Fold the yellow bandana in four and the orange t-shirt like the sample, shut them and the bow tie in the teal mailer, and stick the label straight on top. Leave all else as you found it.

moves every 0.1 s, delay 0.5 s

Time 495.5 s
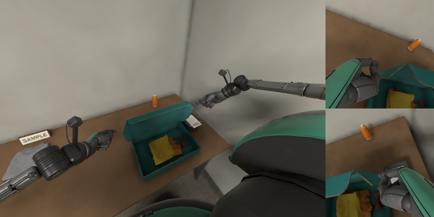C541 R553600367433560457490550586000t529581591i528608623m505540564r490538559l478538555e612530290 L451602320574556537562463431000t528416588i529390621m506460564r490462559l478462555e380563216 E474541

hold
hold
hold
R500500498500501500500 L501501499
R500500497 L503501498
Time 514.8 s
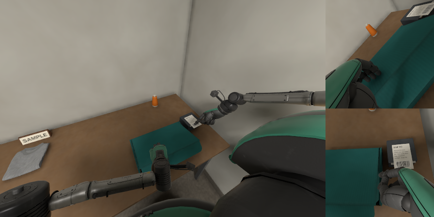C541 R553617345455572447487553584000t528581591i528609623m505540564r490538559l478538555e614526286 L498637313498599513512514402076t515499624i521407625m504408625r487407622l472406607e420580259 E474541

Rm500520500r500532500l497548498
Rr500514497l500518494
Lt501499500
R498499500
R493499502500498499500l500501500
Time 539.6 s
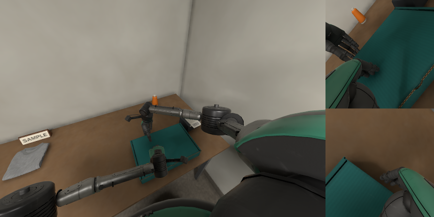C541 R475648353522585452464553577096t515488623i521605624m505606626r488607621l473603603e547571320 L496650317499600497511497401096t515512622i521394624m504394626r487394621l472396602e423581260 E474541

hold
hold
hold
Lm501502501
hold
hold
hold
hold
hold
hold
hold
hold
Lm501502500
hold
hold
Lm501502501
hold
hold
Lm501502502
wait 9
R500499500502500501500 L500501497e499497502
R500499500505500502500 L500498495
R501498500506500503500 L500493494
R501498500507500503500 L501490493
R501496499508500504500 L501488493500501501500m500499499
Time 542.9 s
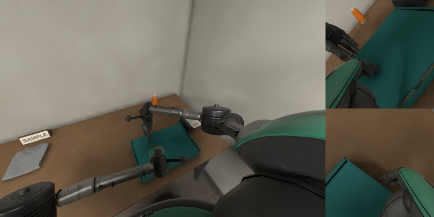C541 R475648353522585452464553577096t515488623i521605624m505606626r488607621l473603603e547571320 L496650316499600497511497401096t515512622i521394624m504394625r487394621l472396602e423581260 E474541

R501496498510500504500 L500489493501502501500m499499499
R501495498510500505500 L499489493502504502500
R501495497511500505500 L498489493502505502500
R502494496511500505500 L496489492503505503500m500499500
R502493495512500505500 L493490491503506503500
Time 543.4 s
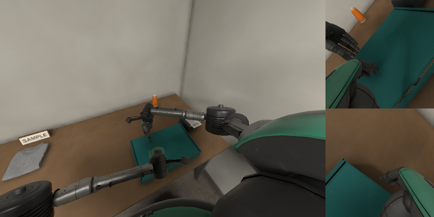C541 R475647353519590460462544581096t515488623i521605624m505606626r488607621l473603603e551571319 L497647313499600495511495401096t515512622i521394624m505395626r487394621l472396602e421580259 E474541

R503492495512500506500 L491491490503506503500
R503492494512500506500 L488491490503506503500e484490498
R503492494512500506500 L486491489503506503500
R503492493511500505500 L483492490503506503500
R504490494503501502500 L480493490503506503500
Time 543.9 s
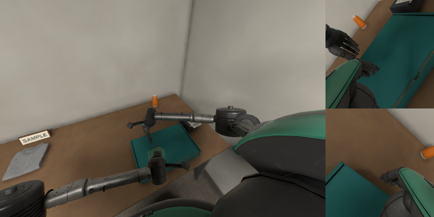C541 R475645353510597478459524588096t515488623i521605624m504606626r488607621l473603603e560571318 L495642310495600500504500400096t515512622i521394624m504394626r487394621l472396602e418579259 E474541

R505489495493502499500e503491505 L479494490503506503500
R507486496488502497500 L478496490502506503500
R509486495488502496500 L477497491502505503500
R511484495489502496500 L477498492502505503500e479487488
R512485495489502497500 L478498492502505502500e480487487
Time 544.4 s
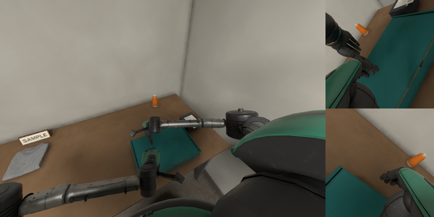C541 R477641350501600498458502591096t515488623i521605624m504606626r488607621l473603603e569572315 L488637305490599506493506400096t515512622i521394624m504394626r487394621l472396602e409575257 E474541

R512486495490502497500 L479499493502504502500e482488487
R510487495491502498500 L480500493502504502500
R509488495493501498500 L482501495502503502500
R508490496494501498500 L485501496501503501500
L491500497
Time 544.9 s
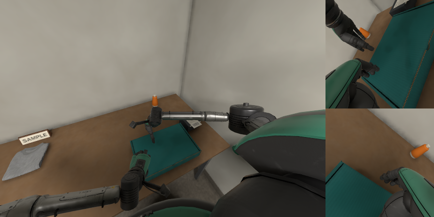C541 R481634347506598480462521590096t515488623i521605624m504606626r488607621l473603603e571567317 L476635301486598512483509402096t515512622i521394624m504394626r487394621l472396602e398569251 E474541

hold
R500500500 L500500500
hold
hold
hold
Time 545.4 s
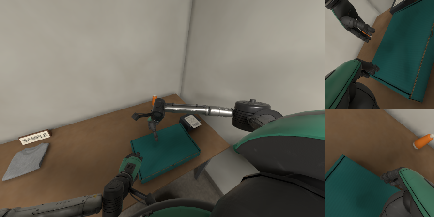C541 R486628344508594467465534587096t515488623i521605624m504606626r488607621l473603603e574564317 L467636298485598516476512404096t515512622i521394624m504394626r487394621l472396602e390565244 E474541

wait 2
Ri501500500r500495501
Rr500468499l501486505
Ri502500500m501500499r501439476l504455501
Rm502500499r502443455l507438477
Rr503468450l505452453
Rm501500500r502491467l503481456
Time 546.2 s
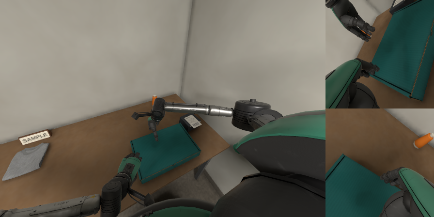C541 R486628344508594467465534587096t515488623i521605624m504606626r488607621l473603603e574564318 L467636298485598516476512404096t515512622i521394624m504394626r487394621l472396602e390564244 E474541

Ri501502499l501499479
Rr500499496l500502494
Rr500500498l500501497
Rl500501497
hold
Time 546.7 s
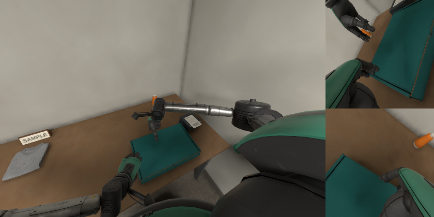C541 R486628344508594467465534587096t515488623i523604625m506606625r490541575l479537574e574564318 L467636298485598516476512404096t515512622i521394624m504394626r487394621l472396602e390564244 E474541

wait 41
R504498501501498499500t500508501i500499500m500496500
R508497503502496498500t500514502i500494500m500490501
R511496504504495497500t500516501i500491499m500487500
R512496504505494497500t500513500i500494499m500488500
R512496504505493496500t500511500i500493499m500489500
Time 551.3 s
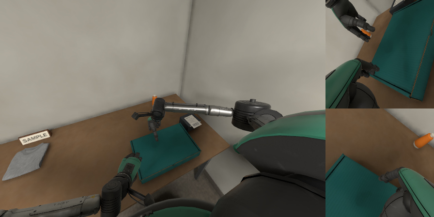C541 R486628344508594467465534587096t515488623i524602626m506606625r490540566l479539560e574564318 L467636298485598516476512404096t515512622i521394624m504394626r487394621l472396602e390564244 E474541

R513496504505492496500t500512500i500489500m500488500
R514495504505492496500t500515500i500488500m500488500
R515495505506492495500i500488500m500488500
R516495505507491495500t500509500i500488500m500488500
R516496504507491495500t500502500i500490500m500495500
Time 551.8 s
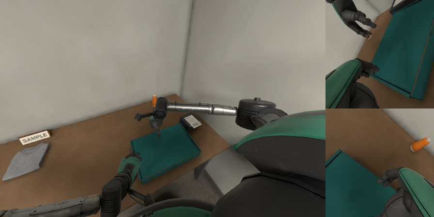C541 R491626346515595473459531586071t515506624i523592625m506592625r490540566l479539560e576562317 L467636298485598516476512404096t515512622i521394624m504394626r487394621l472396602e390564244 E474541

R517496504507490495500t500502500i500495500m500495500
R518497505507490494500
R518497505507489494500t500507499i500498499m500495499r500500498l500500498
R518498505507489493500t500501500i500499500m500499500r500500499l501500500
R519498504506489492500
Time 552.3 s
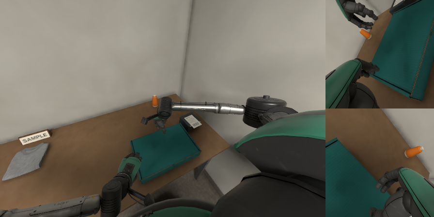C541 R499624349525596486449525582036t515522624i523574626m506574625r490540566l479539560e581559316 L467636298485598516476512404096t515512622i521394624m504394626r487394621l472396602e390564244 E474541

R520499504506489491500r500500501l500500501
R521499504506488491500
R521499504507487491500
R521499503506487491500
R521499503507487490500
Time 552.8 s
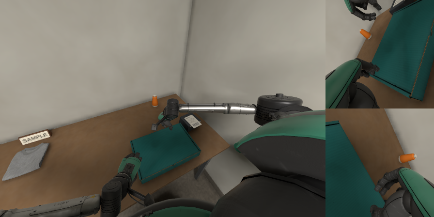C541 R508623352537593504437522575029t515526624i523570625m506569625r490540565l479539559e587556313 L467636298485598516476512404096t515512622i521394624m504394626r487394621l472396602e390564244 E474541

R521500503507487490500
R521501503507487490500
R521501503506487490500
R520501503506486489500
R520502503505486488500
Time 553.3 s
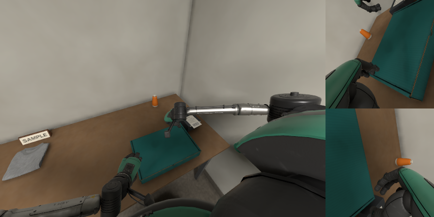C541 R519622355548585523426525562031t515524624i523570625m506570625r490540566l478539560e593552310 L467636298485598516476512404096t515512622i521394624m504394626r487394621l472396602e390564244 E474541

R520502503505486488500
R520503503505486488500
R520504503505486488500
R519505503505486488500
R519505503505486488500
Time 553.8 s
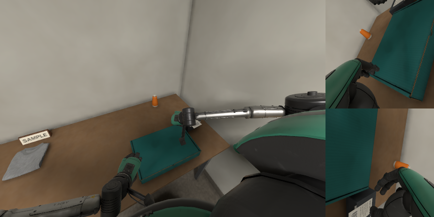C541 R530622357554571544418534546031t515524624i523570625m506570625r490540566l478539560e599548305 L467636298485598516476512404096t515512622i521394624m504394626r487394621l472396602e390564244 E474541

R518505502505486488500
R518505501505486488500
R517505502505486487500
R516505502504485487500
R516506501503485487500
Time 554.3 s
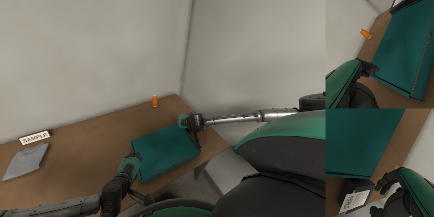C541 R540623359554555563417548529031t515524624i523570625m506570625r490540566l478539560e604545301 L467636298485598516476512404096t515512622i521394624m504394626r487394621l472396602e390564244 E474541

R516506501503486487500
R516507501503486488500
R515507501503486488500
R514507502503486488500
R513507502503487488500
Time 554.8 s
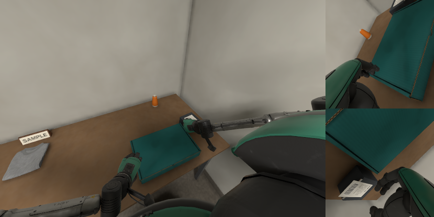C541 R548626361546538580424564513031t515524624i523570625m506570625r490540566l478539560e608542296 L467636298485598516476512404096t515512622i521394624m504394626r487394621l472396602e390564244 E474541

R513508501503487488500
R512507501503487488500
R511507502503487488500
R509506502502487488500
R508506502502487489500
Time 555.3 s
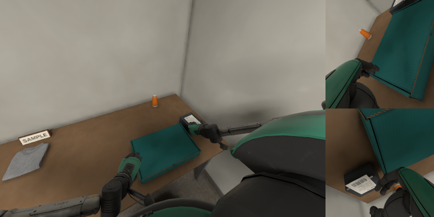C541 R555629362531525591438579499031t515524624i523570625m506570625r490540566l478539560e610540293 L467636298485598516476512404096t515512622i521394624m504394626r487394621l472396602e390564244 E474541

R507505501501487489500
R506505501501487489500
R506504501501488490500
R506505501501488490500
R506505502501489490500
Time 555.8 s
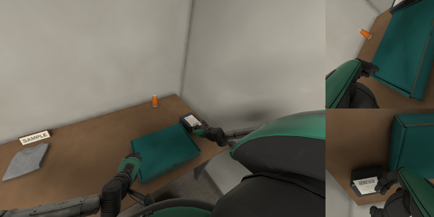C541 R560632363514516598457590491031t515524624i523570625m506570625r490540566l478539560e611539292 L467636298485598516476512404096t515512622i521394624m504394626r487394621l472396602e390564244 E474541

R505505502502489491500
R505505502502489491500
R505506501501490491500
R505507501501491492500
R504507502501491492500
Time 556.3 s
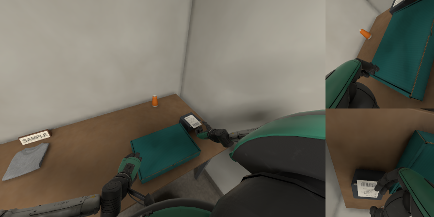C541 R562634364494513599477596486031t515524624i523570625m506570625r490540566l478539560e611538291 L467636298485598516476512404096t515512622i521394624m504394626r487394621l472396602e390564244 E474541

R504508502501491493500
R504508502500493494500
R504510501499495495500
R503515502499497497500
R502519503498499498500
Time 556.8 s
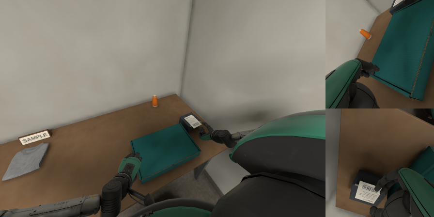C541 R564638364479513597494599486031t515524624i523570625m506570625r490540566l478539560e611539291 L467636298485598516476512404096t515512622i521394624m504394626r487394621l472396602e390564244 E474541

R502521503498500499500
R502519503
R502513501499500500500
hold
hold
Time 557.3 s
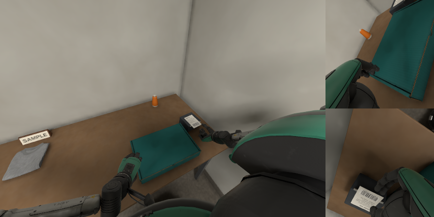C541 R566644365470515594504599485031t515524624i523570625m506570625r490540566l478539560e610541292 L467636298485598516476512404096t515512622i521394624m504394626r487394621l472396602e390564244 E474541

hold
hold
hold
hold
hold
R498500504t500505500i500495500m500495500
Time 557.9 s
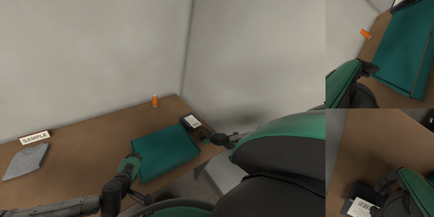C541 R566650366470517594505598483031t515524624i523570625m506570625r490540566l478539560e608546295 L467636298485598516476512404096t515512622i521394624m504394626r487394621l472396602e390564244 E474541

R496501508501500500500t500504499i500498499m500498499
R494501512502500500500t501509498i500496499m500496499r500500498l501500498
R493501514502500501500t500499500i501500500m500499500r500501500l501500500e492506510
R492501515502500501500t500503500i500498500m500497500r500500499e493506508
R492501516502500501500t500507499i500495500m500496499r500501498l500500498e493508507
R495503512t500499500i500501500m500500501r500500501l500500501e495507504
R495500510502500500500t500503500i500498500m500498500r500500501l500499500e495505505
R497500505t500495502i500501501m500501501l500500502
